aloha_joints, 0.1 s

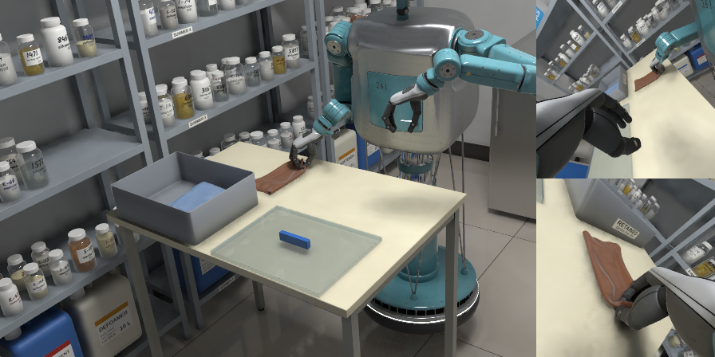R joints -12 12 -23 136 -40 -101 67, 316 -263 13, 6 -8 -99, 60 -79 10, 2, tips 16 41 121, 21 57 123, 4 60 124. L joints 82 66 -61 126 102 -64 -13, 401 175 263, 3 -8 -100, -33 94 -9, 30, tips 15 -24 125, 21 -69 126, 4 -69 126. Torso joints 301. Base. Camera 1858 994 953, -66 -61 -44, -63 76 -12
[1.427, 1.160, -1.072, 2.193, 1.788, -1.117, -0.234, 0.31, 0.015, -0.024, 0.125, 0.021, -0.069, 0.126, 0.004, -0.069, 0.126, -0.212, 0.214, -0.402, 2.382, -0.693, -1.757, 1.164, 0.02, 0.016, 0.041, 0.121, 0.021, 0.057, 0.123, 0.004, 0.060, 0.124, 0.301, 0.000, 0.000, 0.000]

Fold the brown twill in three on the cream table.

[1.427, 1.158, -1.072, 2.193, 1.787, -1.118, -0.233, 0.31, 0.015, -0.025, 0.125, 0.021, -0.069, 0.126, 0.004, -0.069, 0.126, -0.217, 0.225, -0.412, 2.369, -0.716, -1.735, 1.176, 0.00, 0.018, 0.059, 0.114, 0.020, 0.044, 0.119, 0.005, 0.053, 0.121, 0.301, 0.000, 0.000, 0.000]
